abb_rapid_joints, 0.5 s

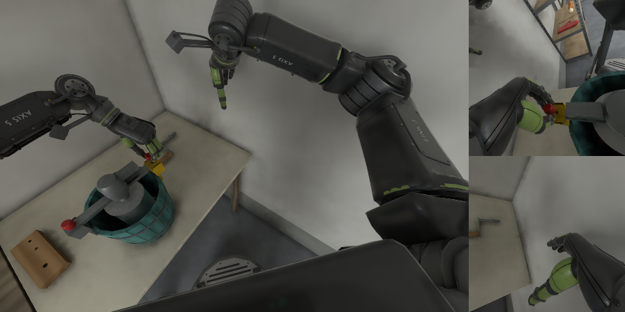R joints 94 26 -74 95 -120 93 -117, 554 -74 1150, 0 -1 -100, 100 0 0, 96, tips 15 -12 123, 21 106 124, 4 106 125, -13 107 122, -28 104 102. L joints 88 46 -89 85 -56 78 107, 466 170 1024, -2 0 -100, 32 95 0, 12, tips 14 -32 124, 24 -60 125, 6 -58 124, -10 -43 56, -22 -41 51. Torso joints 471. Base. Camera 96 -16 1433, 60 -13 -79, -22 -98 0
T_ROB_R: MoveAbsJ [94.0,26.2,-73.7,94.8,-119.6,92.8,-116.7], vmax, fine, tool0;
T_ROB_R: g_MoveTo 96.0;
T_ROB_R: Set_thumb [15.0,-12.0,123.1];
T_ROB_R: Set_index [21.1,105.7,124.2];
T_ROB_R: Set_middle [4.0,106.2,125.3];
T_ROB_R: Set_ring [-12.5,106.7,121.6];
T_ROB_R: Set_little [-28.2,104.4,102.2];
T_ROB_L: MoveAbsJ [87.9,45.8,-88.7,85.1,-55.8,78.2,107.0], vmax, fine, tool0;
T_ROB_L: g_MoveTo 11.5;
T_ROB_L: Set_thumb [14.4,-32.5,123.7];
T_ROB_L: Set_index [24.2,-59.8,125.1];
T_ROB_L: Set_middle [6.5,-58.1,124.1];
T_ROB_L: Set_ring [-9.9,-42.6,55.9];
T_ROB_L: Set_little [-21.5,-41.4,51.2];
Set_torso [471.4];
Set_base [0.0,0.0,0.0];

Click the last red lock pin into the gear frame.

T_ROB_R: Set_thumb [14.9,-11.9,123.1];
T_ROB_L: MoveAbsJ [86.3,45.7,-89.4,84.6,-56.5,77.1,105.8], vmax, fine, tool0;
T_ROB_L: g_MoveTo 0.0;
T_ROB_L: Set_thumb [16.8,-47.9,119.1];
T_ROB_L: Set_index [21.9,-49.6,122.1];
T_ROB_L: Set_middle [5.7,-50.5,121.5];
T_ROB_L: Set_ring [-10.0,-42.1,56.1];
T_ROB_L: Set_little [-21.1,-41.4,51.2];
